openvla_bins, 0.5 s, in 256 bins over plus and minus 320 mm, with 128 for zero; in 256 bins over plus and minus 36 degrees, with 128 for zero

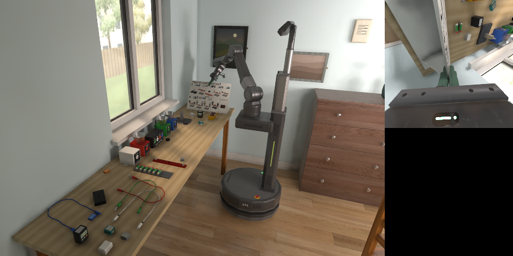R 172 -437 2595, -53 85 4, -28 -13 -95, 3. Base. Camera 870, 1 -92 -40

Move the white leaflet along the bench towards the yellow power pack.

128 128 128 128 127 129 92 128 128 128
